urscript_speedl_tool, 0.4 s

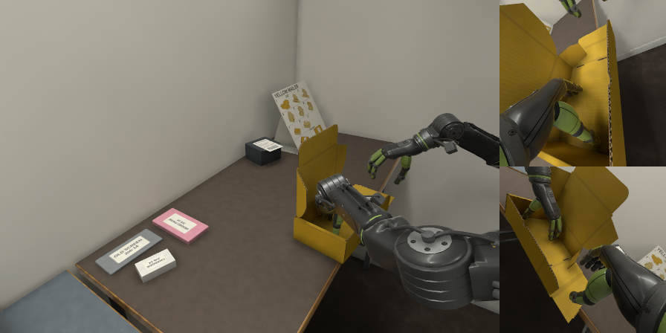R 408 486 822, -23 97 4, -96 -23 17, 60, tips 15 7 124, 21 82 126, 4 82 125, -12 82 121, -28 85 109. L 221 573 681, 1 100 -2, -24 -1 -97, 96, tips 15 12 123, 21 -105 125, 4 -106 125, -12 -107 121, -28 -104 102. Base. Camera 1396, -2 46 89, 100 4 0

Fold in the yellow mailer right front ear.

speedl(in_tool([0.000, -0.001, -0.001, 0.00, 0.00, 0.00]), a=5) # right
rq_move(145) # right
set_thumb([0.004, 0.041, -0.004]) # right
set_index([-0.002, -0.022, -0.003]) # right
set_middle([0.000, -0.011, -0.003]) # right
set_ring([0.000, 0.000, 0.000]) # right
set_little([0.000, 0.000, 0.000]) # right
speedl(in_tool([0.001, 0.001, 0.040, 0.00, 0.00, 0.00]), a=5) # left
rq_move(0) # left
set_thumb([0.000, 0.000, 0.000]) # left
set_index([0.000, 0.000, 0.000]) # left
set_middle([0.001, -0.004, 0.001]) # left
set_ring([0.000, 0.000, 0.000]) # left
set_little([0.000, 0.000, 0.000]) # left
set_base([0.000, 0.000, 0.000])
